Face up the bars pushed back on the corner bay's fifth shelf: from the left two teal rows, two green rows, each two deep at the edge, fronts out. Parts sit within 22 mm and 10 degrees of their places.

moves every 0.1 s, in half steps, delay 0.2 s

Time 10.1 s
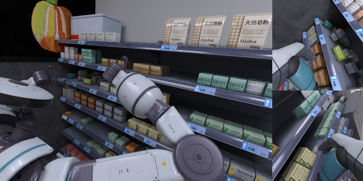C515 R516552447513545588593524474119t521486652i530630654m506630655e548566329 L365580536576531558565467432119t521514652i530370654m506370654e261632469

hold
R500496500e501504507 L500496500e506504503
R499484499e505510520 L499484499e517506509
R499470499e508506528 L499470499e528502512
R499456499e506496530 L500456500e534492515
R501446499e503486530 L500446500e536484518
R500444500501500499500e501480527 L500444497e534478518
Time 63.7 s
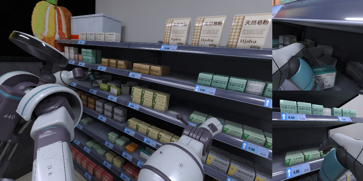C515 R594584405520563575585451518119t521486652i530630654m506630654e481594282 L405580595555569547539529412035t521468653i530411654m506416654e279600546

L498512501
L500504500500498503500
hold
hold
Lt503481495i500510498m500507498
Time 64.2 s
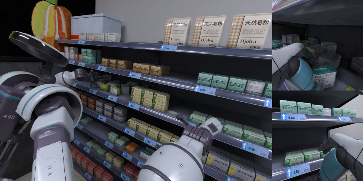C515 R594584405520563575585451518119t521486652i530630654m506630654e481594282 L404584596549573548541530414034t522468653i530411654m506416654e283601548

L501500502t501494499i500503500m500502500
L501498502t499500500i500499500m500499500
L500496500t500501500
L498492501500500497500i500499500m500499500
L497484500504502495500t500500499i500499500m500499500e488490496
L497470495507504493500t500502500i500497500m500497500e485486496
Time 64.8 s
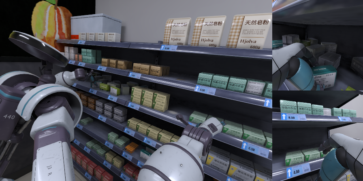C515 R594584405520563575585451518119t521486652i530630654m506630655e481594282 L404583596548573548541530414038t522470654i530410654m506414654e284601548

L497460492509504489500t500508500i500493500m500493500e484488494
L498458487512506482500e475492488
L499462484512508475500t500505500i500497500
L498468487510512469500t500501500m500498500
L500476493509514464500i500502500
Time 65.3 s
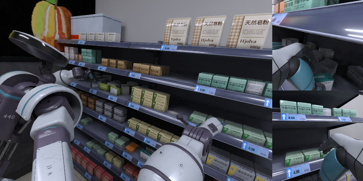C515 R594584405520563575585451518119t521486652i530630654m506630654e481594282 L404575594557564551541532414052t522477653i530403654m506408655e280599547

L505484504506518464500
L510488515503522466500i500503500
L516488530504528468500
L520488542505532469500e454488469
L515488553512534472500e463490472
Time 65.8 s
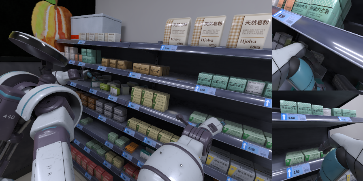C515 R594584405520563575585451518119t521486652i530630654m506630654e481594282 L406568594580541543536525410052t522478653i530406654m506406655e268598539

L508486560520532476500e471500476
L497488568530530479500e483518480
L483488570538526481500e493542480
L471494564544518486500
L462500551545512491500
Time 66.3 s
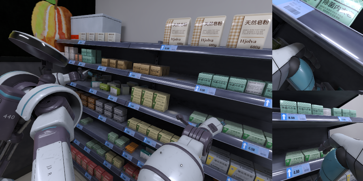C515 R594584405520563575585451518119t521486652i530630654m506630654e481594282 L410564608596518523516535407051t522478653i530407654m506406655e260598533

L459508536544506496500
L458514524542504500500
L459516511539504507500
L463516504537506511500
L471514496535506515500
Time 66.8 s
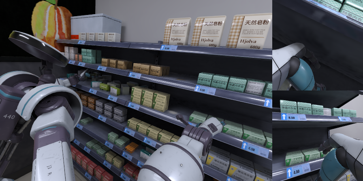C515 R594584405520563575585451518119t521486652i530630654m506630654e481594282 L401563617598507518509566426051t522478653i530407654m506406655e263617527

L477514492534508518500
L485512489534508520500
L489514488532510521500
L494514487535512522500e502496506
L498514487539514524500e509498509
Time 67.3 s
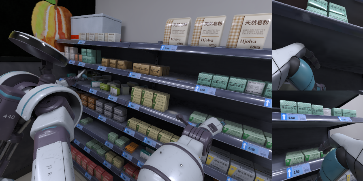C515 R594584405520563575585451518119t521486652i530630654m506630655e481594282 L394567615597517517493586449051t522478653i530407654m506406655e263623523

L504514485543516526500e516496516
L507512483548520527500
L508516480550524526500
L510514479553528524500
L511510480551530521500
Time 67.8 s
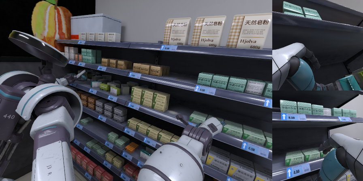C515 R594584405520563575585451518119t521486652i530630654m506630654e481594282 L395572611593533513469594487051t522478653i530407654m506406655e265623526

L513508481550534519500
L512504482549538517500
L512502482546540517500
L512498482540540516500
L515496482532538514500
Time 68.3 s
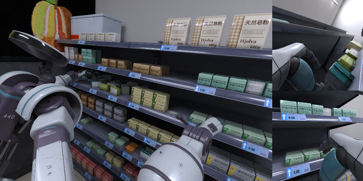C515 R594584405520563575585451518119t521486652i530630654m506630654e481594282 L397575606590544505458582539051t522478653i530407654m506406655e276620535

L517498486526532513500
L520500486519528513500
L518504487514522512500
L514504488510514510500
hold
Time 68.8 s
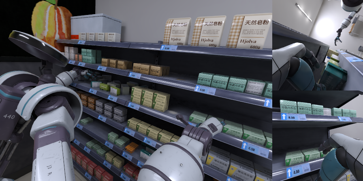C515 R594584405520563575585451518119t521486652i530630654m506630654e481594282 L401576601584554492465564568051t522478653i530407654m506406655e289613547

L502500496501502502500
hold
hold
L504504502504502502500t500502500i500498500m500498500
L507506500506504505500t500505500i500495500m500495500
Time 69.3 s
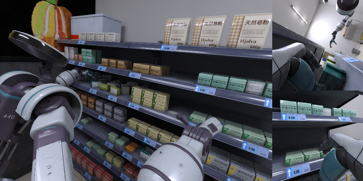C515 R594584405520563575585451518119t521486652i530630654m506630654e481594282 L402576600582557491466561572051t522478653i530407654m506406655e293611549

L510512498510504508500t500507500i500493500m500493500
L508520494511504509500
L505524494511504512500
L503524493509504513500
L504522495508502511500e504500502
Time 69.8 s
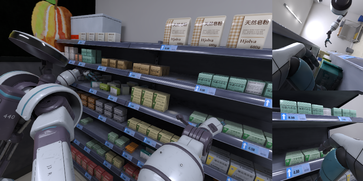C515 R594584405520563575585451518119t521486652i530630654m506630655e481594282 L404580599578562492465554577065t521484653i530400654m506399655e294610550

L503516498504500509500
L502508499
L498502501
hold
hold
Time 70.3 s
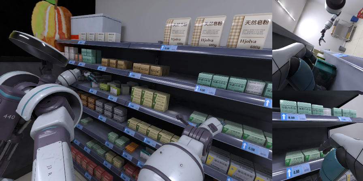C515 R594584405520563575585451518119t521486652i530630654m506630654e481594282 L404584599573568494462547580065t521485653i530399654m506399655e295609551

L500502500t500496500i500502500m500502500
L500504500t500493500i500505500m500505500
L500504500i500505500m500505500
L500504500t500495500i500505500m499500500
L500504500t500496500i500505500m500499500
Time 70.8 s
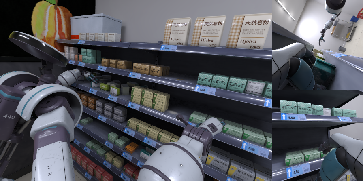C515 R594584405520563575585451518119t521486652i530630654m506630655e481594282 L404584599573568494462547580058t522480653i530403654m506401655e295609550

L500504500i500505500
Lt500496500i500505500
L500502500t500496500i500505500
Lt500496500i500505500
Lt500496500i500499500
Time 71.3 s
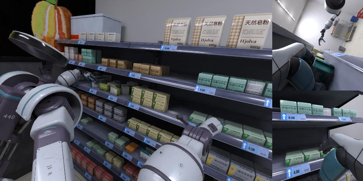C515 R594584405520563575585451518119t521486652i530630654m506630654e481594282 L404585599573568494462547580048t522474653i530410655m506401655e294609550

Lt500500499i500501500m500501500
Lt500491498i500507499m500504499
Lt501483496i500513497m500507498
L500498500t502477494i500517496m500508498
L499490498498502497500i499515496
L499482496497502495500t502477494i499515496m500507499
L499480496495502493500i499515496
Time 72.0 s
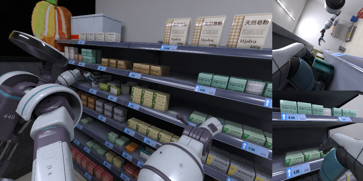C515 R594584405520563575585451518119t521486652i530630654m506630655e481594282 L404585599573568494462547580041t522470653i530414654m506405654e294609550

L499480496494502495500i500516496
L499488498495502496500t502478494
L499494498
hold
hold
